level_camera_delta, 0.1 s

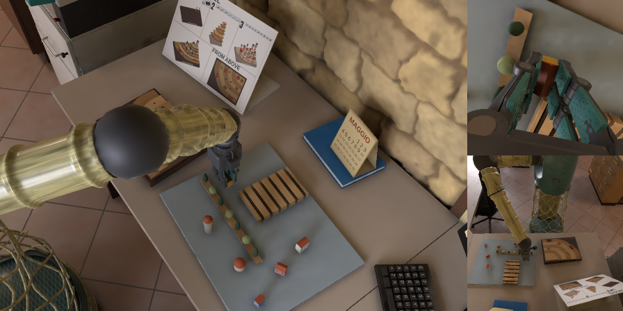R -28 1153 768, 0 100 1, 82 -1 58, 19. Base. Camera 1217, 0 81 59, 100 0 0

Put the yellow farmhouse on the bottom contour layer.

R500496500500500500481 B500500500
